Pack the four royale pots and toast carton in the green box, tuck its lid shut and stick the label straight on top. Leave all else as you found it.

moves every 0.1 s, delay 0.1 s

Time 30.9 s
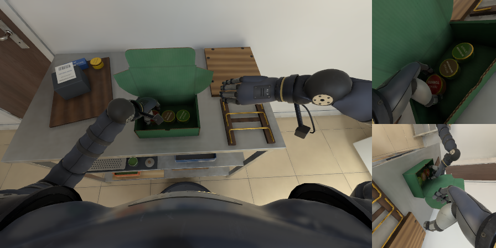C563 R543602329491574566401500486068t515505624i521588625m504588625r488589622l472591609e637561259 L466643332500600500470500404049t515486624i524422625m506422625r490457556l478459551e405621256 E499562

Lt500501500i500499500m500499500
L500500500t500502500i500498500m500498500
Lt500502500i500497500m500497500
Lt500503500i500496500m500496500
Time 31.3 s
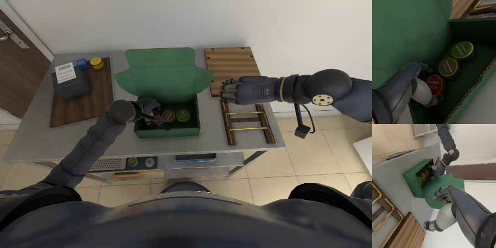C563 R543602329491574566401500486068t515505624i521588625m504588625r488589622l472591609e637561259 L466644332500600500470500404054t515489625i524420626m506420626r490457556l478459551e404621256 E499562

Lt500507500i500492500m500492500r500501502l500500503
Lt500505500r500502506l500501503
Lr500501504l501502506
Li499499500l500501503
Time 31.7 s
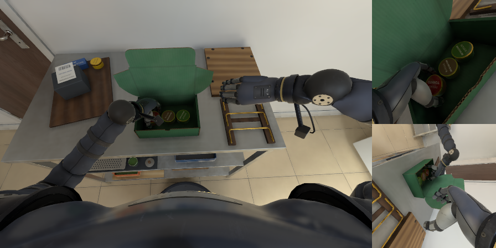C563 R543602329491574566401500486068t515505624i521588625m504588625r488589622l472591609e637561259 L466644332500600500470500404067t514494625i524413626m506412626r490459560l478459554e404621256 E499562

Lr500500502l500500503
Ll500500502
Lr500500502
Lr500500502l501500501
Lr500500502l501500501
R500500500499501500500 L500498500
R500501499497504501500 L500489500r500501501
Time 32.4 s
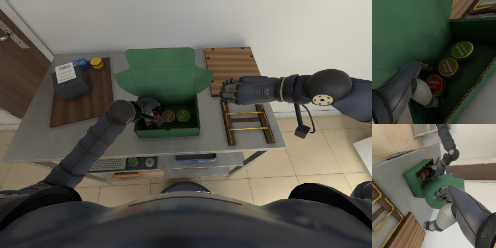C563 R543602329491574566401500486068t515505624i521588625m504588625r488589622l472591609e637561259 L466644332500600500470500404068t514495625i523412626m506412626r490459564l479460559e404621256 E499562

R499501499493508503500 L500478500r500501501
R498502497489513504500 L500465500
R499503497486517504500 L500456499500501500500t501502500i500498500m500498500r500500501
R499503497485519505500 L495452494500508500500
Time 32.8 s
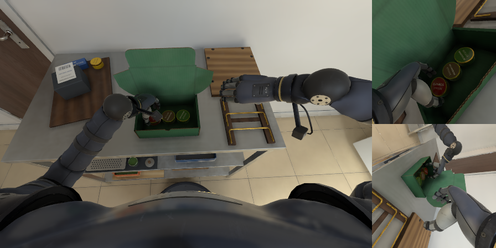C563 R543603328496581559400496499068t515505624i521588625m504588625r488589622l472591609e636562261 L466634332500600500471500404068t514495625i523412626m506412626r490460566l479460559e405620260 E499562

R499503497485519505500 L490453489500515500500
R499503497484519505500 L485461483499522500500t500501500
R499503497484519505500e496502511 L482471480499527500500
R499503497485519505500 L484479483500524500500
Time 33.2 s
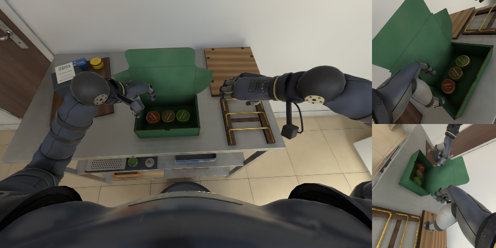C563 R543605326503592538405491529068t515505624i521588625m504588625r488589622l472591609e634565265 L463615327500600500451500413071t515496625i523410626m506410626r490460566l479460559e398613268 E499562

R499504497485519505500 L488485488500517500500
R500504497484519505500 L494492494499509499500
R501504498485518505500
R501503498488514504500
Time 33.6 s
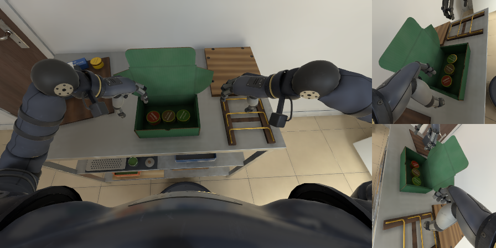C563 R543606324504599514418495557068t515505624i521588625m504588625r488589622l472591609e633566269 L458607322500600501430500429072t515497625i523410626m506410626r490460566l479460559e390607266 E499562

R500503498491510503500
R500501499496506501500 L500500499
R500500500499502500500
hold
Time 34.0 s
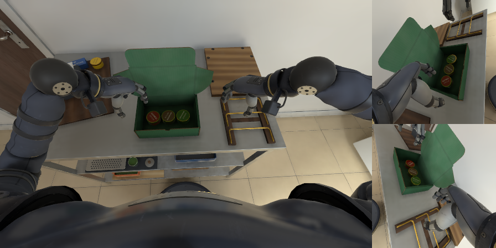C563 R543608323500600500429500570068t515505624i521588625m504588625r488589622l472591609e632568271 L457607322500600500430500429072t515497625i523410626m506410626r490460566l479460559e390607266 E499562

hold
B500500498
B499500494
B497500487
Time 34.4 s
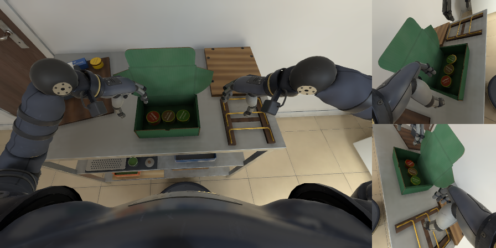C563 R543607323500600500429500571068t515505624i521588625m504588625r488589622l472591609e632568271 L458607322500600500430500429072t515497625i523410626m506410626r490460566l479460559e390607266 E499562

B496500480
R501500498 B495500473
B494500466
L501500500 B493500460
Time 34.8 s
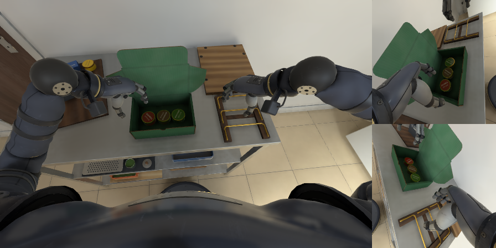C563 R543607323500600500429500570068t515505624i521588625m504588625r488589622l472591609e632568271 L458607322500600500430500429072t515497625i523410626m506410626r490460566l479460559e390607266 E499562

B492500455
B491500449
R501499499 B490501444
L501499500 B489501439
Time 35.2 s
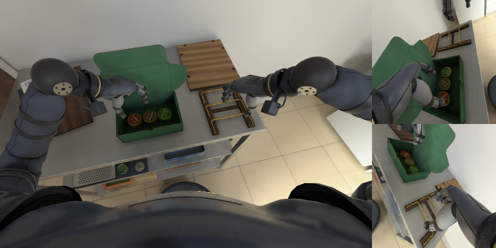C563 R543608322500600500429500570068t515505624i521588625m504588625r488589622l472591609e632568270 L458608322500600500430500429072t515497625i523410626m506410626r490460566l479460559e390607266 E499562

B488501435
B487501431
B487501428
L500500499 B487501425
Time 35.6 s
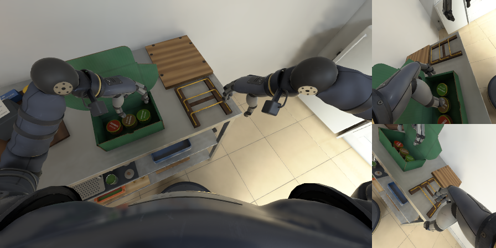C563 R543607322500600500429500570068t515505624i521588625m504588625r488589622l472591609e632567270 L458607322500600500430500429072t515497625i523410626m506410626r490460566l479460559e390607266 E499562

B486501422
B485501420
B485501418
R500500499 B485501418
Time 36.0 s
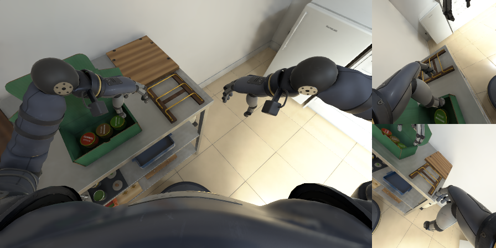C563 R543607322500600500429500570068t515505624i521588625m504588625r488589622l472591609e632567270 L458608322500600500430500429072t515497625i523410626m506410626r490460566l479460559e390607266 E499562

B485501418
B485501418
B486501418
B486501420
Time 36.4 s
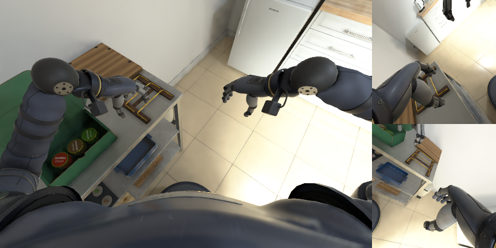C563 R543608322500600500429500570068t515505624i521588625m504588625r488589622l472591609e632567270 L458607322500600500430500429072t515497625i523410626m506410626r490460566l479460559e390607266 E499562

B486501423
B486501425
B487501428
B488501432
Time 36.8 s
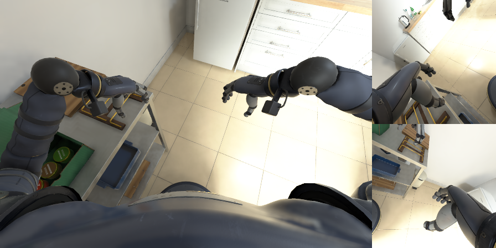C563 R543608322500600500429500570068t515505624i521588625m504588625r488589622l472591609e632567270 L458607322500600500430500429072t515497625i523410626m506410626r490460566l479460559e390607266 E499562

B488501436
B489501441
B490501446
B491501451
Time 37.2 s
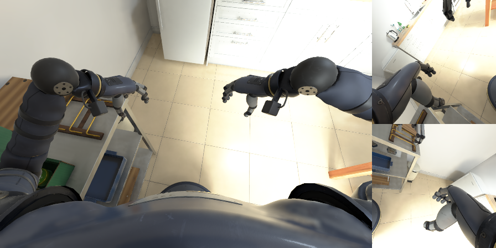C563 R543608322500600500429500570068t515505624i521588625m504588625r488589622l472591609e632567270 L458607322500600500430500429072t515497625i523410626m506410626r490460566l479460559e390607266 E499562

L499500500 B492501457
B493501463
B494501469
R499500500 L499500500 B496501475
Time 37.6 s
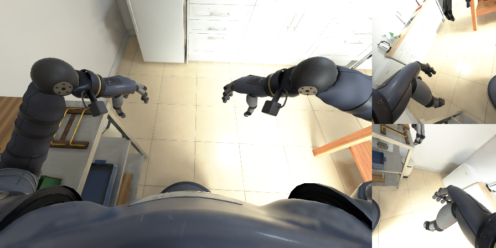C563 R543607322500600500429500570068t515505624i521588625m504588625r488589622l472591609e632567270 L458607322500600500430500429072t515497625i523410626m506410626r490460566l479460559e390607266 E499562

B497501482
R499500501 B498501488
L499500500
B494501499
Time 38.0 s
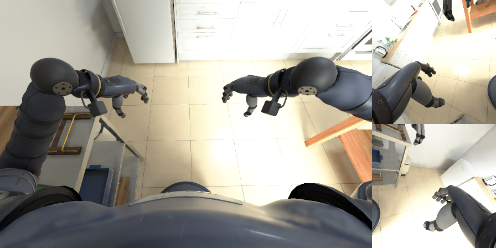C563 R543608322500600500429500570068t515505624i521588625m504588625r488589622l472591609e632567270 L458607322500600500430500429072t515497625i523410626m506410626r490460566l479460559e390607266 E499562

R499500500 B484501500
B472501503
B460500506
B450500507
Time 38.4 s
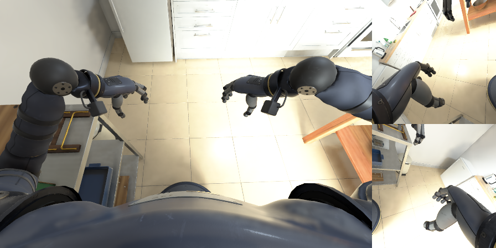C563 R543608322500600499429501570068t515505624i521588625m504588625r488589622l472591609e632567269 L458608321500600499430500429072t515497625i523410626m506410626r490460566l479460559e390606264 E499562

R499498497 L499499496501500500500 B444500505
B440500504
B438499504
B438499504
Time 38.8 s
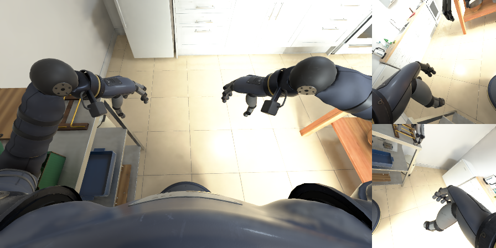C563 R543607323500600500429500570068t515505624i521588625m504588625r488589622l472591609e632568271 L458608322500600500430500429072t515497625i523410626m506410626r490460566l479460559e390607266 E499562

B441499503
B447499502
B456499502
B466499500
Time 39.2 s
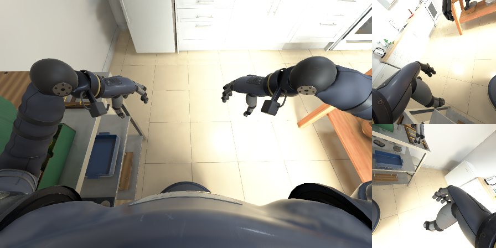C563 R542607323500600500429500570068t515505624i521588625m504588625r488589622l472591609e632568272 L458607322500600501430501429072t515497625i523410626m506410626r490460566l479460559e390607267 E499562

B477499499
B490499499
B499499502
B503499509
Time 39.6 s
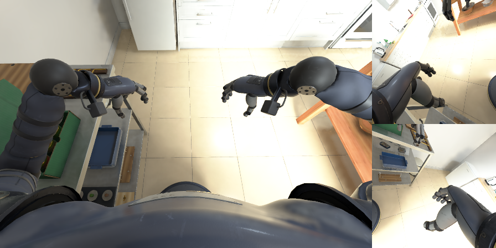C563 R542607323500600500429500570068t515505624i521588625m504588625r488589622l472591609e632568272 L457607322500600501430501429072t515497625i523410626m506410626r490460566l479460559e390607267 E499562

B506500519
B508500529
B510500537
R498500500 B512500545
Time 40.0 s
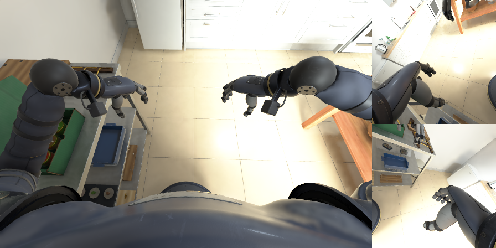C563 R542607323500600500429500570068t515505624i521588625m504588625r488589622l472591609e632568271 L457607322500600500430500429072t515497625i523410626m506410626r490460566l479460559e390607266 E499562

L499500501 B514500553
B515500560
B517501566
R499499500500499500500 L499500499 B518501571
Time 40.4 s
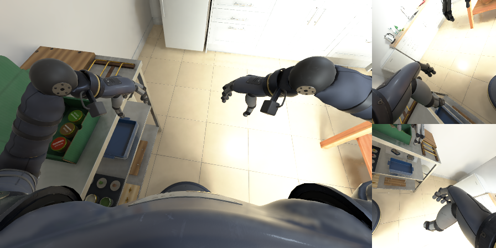C563 R542608323500600500429500570068t515505624i521588625m504588625r488589622l472591609e631568271 L457607322500600500430500429072t515497625i523410626m506410626r490460566l479460559e390606265 E499562

B519501574
R499500500 B520501577
L499500500 B521501580
B521501581
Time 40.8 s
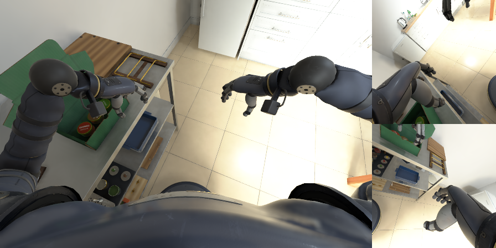C563 R542607323500600500428500570068t515505624i521588625m504588625r488589622l472591609e631568271 L457607322500600500430500429072t515497625i523410626m506410626r490460566l479460559e390606266 E499562

B521501581
B520501581
B520501579
B519501575
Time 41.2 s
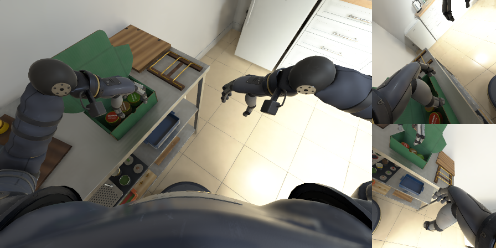C563 R542608323500600500428500570068t515505624i521588625m504588625r488589622l472591609e632568271 L457607322500600500430500429072t515497625i523410626m506410626r490460566l479460559e390606265 E499562

B518501570
B517501565
B515501559
B513501552
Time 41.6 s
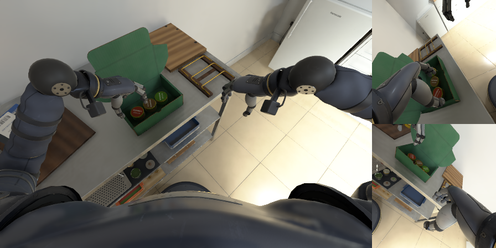C563 R542608323500600500428500570068t515505624i521588625m504588625r488589622l472591609e632568271 L457607322500600500430500429072t515497625i523410626m506410626r490460566l479460559e390606265 E499562

L501500499 B511501543
R501499499 B509501534
B507500526
R501500499 B505500517
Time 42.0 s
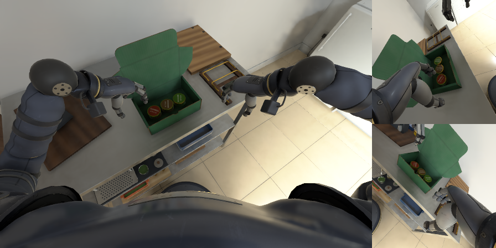C563 R542607323500600500428500570068t515505624i521588625m504588625r488589622l472591609e632568271 L457608322500600500430500429072t515497625i523410626m506410626r490460566l479460559e390606265 E499562

R501500499500501500500 L501499500 B502500508
hold
hold
hold
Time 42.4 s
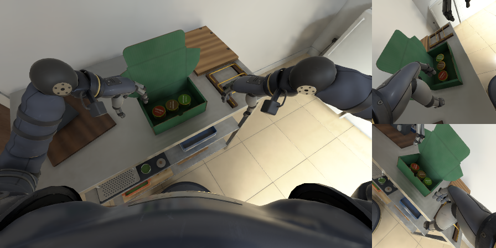C563 R542607322500600500429500570068t515505624i521588625m504588625r488589622l472591609e632568271 L457607322500600500430500429072t515497625i523410626m506410626r490460566l479460559e390606265 E499562

hold
hold
E504497
E524485
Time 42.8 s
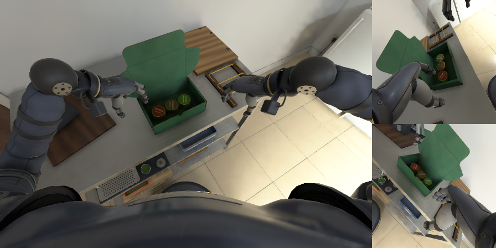C563 R542607323500600500429500570068t515505624i521588625m504588625r488589622l472591609e632568271 L457607322500600500430500429072t515497625i523410626m506410626r490460566l479460559e390606266 E499562

E554466
E581449
E590443
E577452
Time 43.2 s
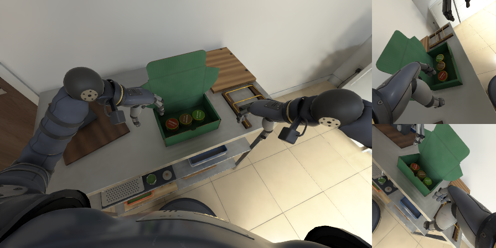C556 R558609312500600500443500582068t515505624i521588625m504588625r488589622l472591609e636570244 L474609327500600500418500443072t515497625i523410626m506410626r490460566l479460559e398608284 E510556

E547470
hold
hold
hold
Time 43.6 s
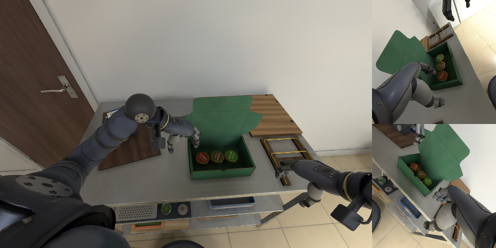C547 R576612292500600500467500594068t515505624i521588625m504588625r488589622l472591609e635573207 L500612329500600500406500466072t515497625i523410626m506410626r490460566l479460559e415611307 E525546

hold
hold
hold
R502499506503495498500 L493504501500494500500
R505498513506489496500 L486508503500487500500
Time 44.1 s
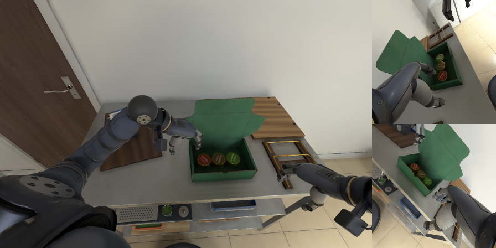C546 R577612292500600500466500594068t515505624i521588625m504588625r488589622l472591609e634573206 L500613329500600500406500466072t515497625i523410626m506410626r490460566l479460559e415611308 E526546

R508497519509483495500 L478513504500480500500
R511497523511478493500 L472516506500475500500
R513496525512476492500 L468517513500473501500
R513496526513476493500 L466517521500473501500e483503472
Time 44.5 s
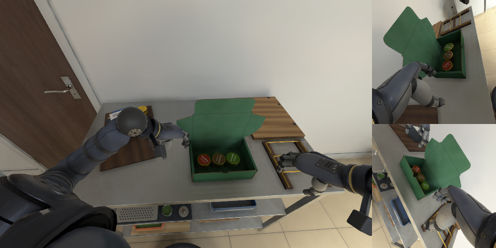C546 R581611302507599516441492580068t515505624i521588625m504588625r488589622l472591609e634573208 L490619331500600500422500437072t515497625i523410626m506410626r490460566l479460559e406612298 E526546

R513497527513476493500 L466513533500478500500
R514497527513475492500 L467509544500484500500
R513497527513475492500 L470505551500489501500
R513498527513476492500 L472502553500493501500
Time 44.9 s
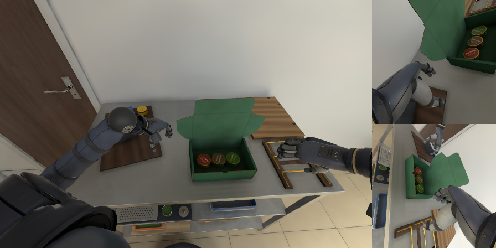C546 R587609314508592538414487550068t515505624i521588625m504588625r488589622l472591609e634575213 L475624348500600499445500417072t515497625i523410626m506410626r490460566l479460559e400612290 E526546

R514498527513476492500 L473501553501494500500
R514498526513475492500 L473501552501494500500
R514497526513475492500 L474501551501494500500
R513497526512477492500 L474501552501494500500
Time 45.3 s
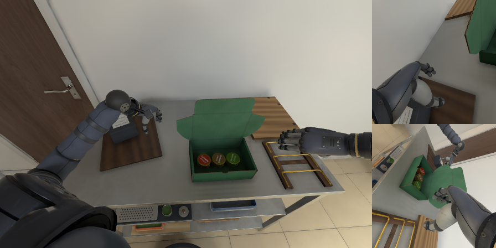C546 R593608327500583556401491513068t515505624i521588625m504588625r488589622l472591609e632580222 L463624371500600499453499412072t515497625i523410626m506410626r490460566l479460559e400608296 E526546

R511498522510481494500 L474502552501494501500
R508499515507486496500 L474502553501494501500
R504499507504493497500 L474501552501494500500
R502499501 L475502551501494500500
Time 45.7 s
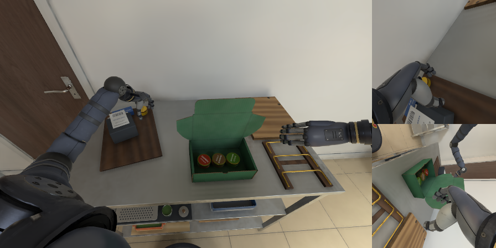C546 R597607335490575566401499486068t515505624i521588625m504588625r488589622l472591609e629582233 L451625394500600499461499408072t515497625i523410626m506410626r490460566l479460559e404604306 E526546

L476510549501494500500
L478519546501495500500
L483521537501496501500
L489518525501497501500
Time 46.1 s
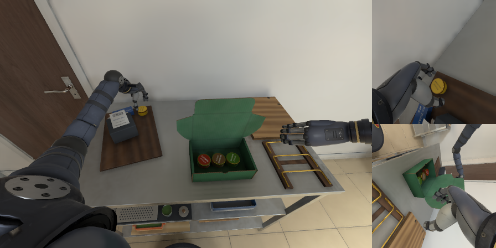C546 R597607336490574566401500486068t515505624i521588625m504588625r488589622l472591609e629582234 L440631416501600499469499405072t515497625i523410626m506410626r490460566l479460559e412600317 E526546

L495510512
hold
hold
hold
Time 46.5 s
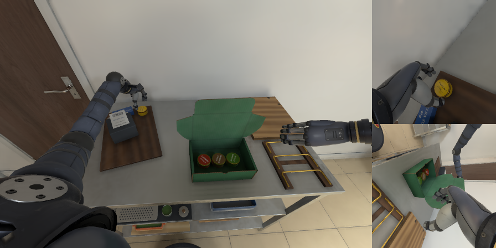C546 R597607336490574566401500486068t515505624i521588625m504588625r488589622l472591609e629582234 L438634420500600500471500404072t515497625i523410626m506410626r490460566l479460559e417598321 E526546

L500508500
L500516501
L501523500
L501526500t500497500i500503500m500504500
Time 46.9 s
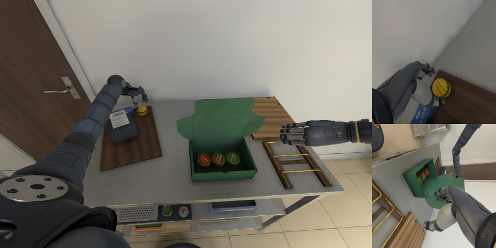C546 R597607336490575566401500486068t515505624i521588625m504588625r488589622l472591609e629582233 L438639421500600500471500404072t515497625i523410626m506410626r490460566l479460559e417599320 E526546

R499500500 L499521499t500496500i500501500m500502500
L499512499t500486500i500506500m500507499r500500498l500500499
L500505500t500498500i500501500m500502500r500500499l500501500
R500500500 Lt500489499i500507500m500507499r500500498l500500499
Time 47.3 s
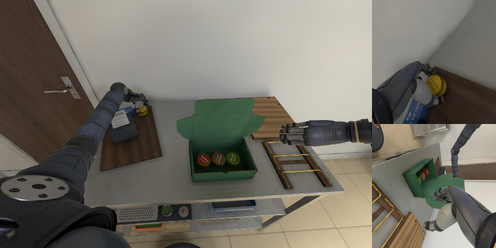C546 R597607336490575566401500486068t515505624i521588625m504588625r488589622l472591609e629582234 L438647420500600500471500404059t515488625i523414626m506415625r490460565l479460559e419602319 E526546

Lt500505500i500499500m500498500r500500501l500500501
Lt500502500i500502500m500503500
Li500504500m500500501
Li500502500m501500500
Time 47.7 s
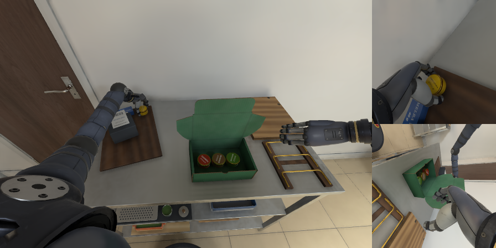C546 R597607336490575566401500486068t515505624i521588625m504588625r488589622l472591609e628582234 L438647420500600500471500404058t515490625i523416626m506417625r490460566l478461559e419602319 E526546

Lt500487499i500504500m500505499r500500499l501500499
Lt501475496i499509499m500511498r500500497l501500497
Lt502468493i499514498m500515497
Lt502472493i499514497m500515496r500500497l501500497
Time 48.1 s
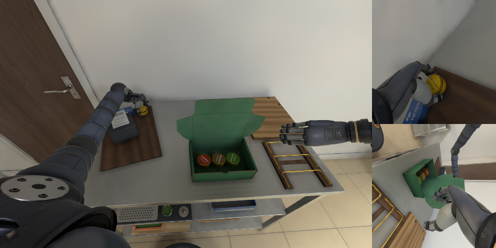C546 R597607336490575566401500486068t515505624i521588625m504588625r488589622l472591609e628582234 L438647420500600500471500404050t515484624i523420626m506419625r490460564l479461557e419602319 E526546

Lt502469492i499517497m500518496r500500497
Ll500500498
L501500500r500500497l500500498
Lm499517496l500500498
L500498500t503471493i498514498m499516496r500499497l500499498
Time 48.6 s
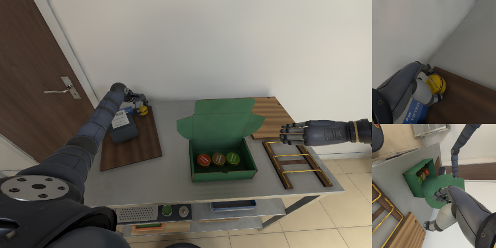C546 R597607336490575566401500486068t515505624i521588625m504588625r488589622l472591609e628582234 L438647420500600500471500404049t515484624i524421625m507420625r490460560l479461554e419602319 E526546

L500493500t503472493m499515496l500499498
L500484500t503473494i499513498
L501472498t502474494m500514497r500499499l500499499
L503463494500501500500
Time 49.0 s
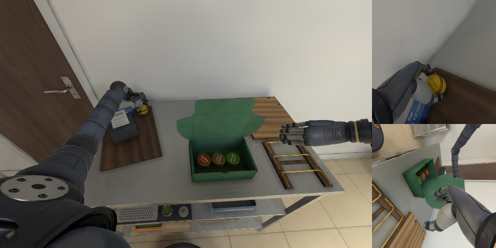C546 R597607336490575566401500486068t515505624i521588625m504588625r488589622l472591609e628582234 L438644420500600500471500404049t516484624i523421625m506420625r490459557l479460552e418601319 E526546

L509462480500502500500
L517467465500504499500r499499499l500499499
L521478455499505500500t501475494
L524487451499505500500r500499499
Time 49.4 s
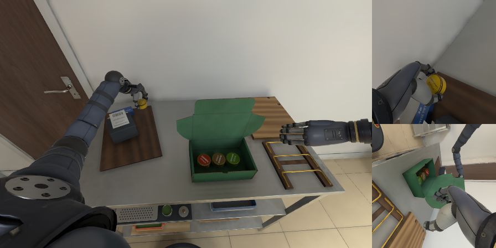C546 R597607336490575566401500486068t515505624i521588625m504588625r488589622l472591609e628582234 L442628412500600501468501405049t516484624i524421625m506420625r490458557l478458551e411600316 E526546

L526494449499506500500
L525498450499506500500
L520500459499505499500e492509481
L514500471499504499500
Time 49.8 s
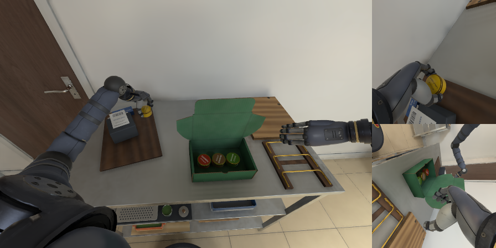C546 R597607336490575566401500486068t515505624i521588625m504588625r488589622l472591609e628582234 L453625390499600501460500408049t515484624i524421625m506420625r490457556l478458551e403604305 E526546

L508500485
L503500495
hold
hold
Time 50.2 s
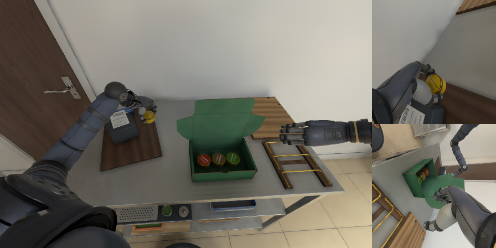C546 R597607336490575566401500486068t515505624i521588625m504588625r488589622l472591609e628582234 L457625382500600500457500410049t515484624i524421625m506420625r490457556l478458551e402606301 E526546

R501500500 L501500501 B500500501
R503500501 L504500503 B498500503
R505499503500501500500 L506500506 B494500506
R506499504 L507499508500501500500 B491500509
